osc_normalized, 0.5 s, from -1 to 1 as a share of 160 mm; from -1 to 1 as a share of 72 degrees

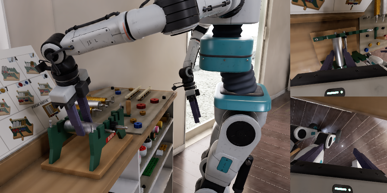R 165 -278 616, -30 14 -94, 4 -99 -16, 128. L 429 468 853, 0 -34 -94, -2 -94 34, 39. Base. Camera 31 1124 1175, 28 -91 -30, -96 -29 -2

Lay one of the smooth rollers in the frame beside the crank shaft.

[0.000, 0.000, 0.000, 0.000, 0.000, 0.000, -1.00, 0.001, 0.000, -0.009, 0.000, 0.000, 0.000, 0.15, 0.000, 0.000, 0.000]
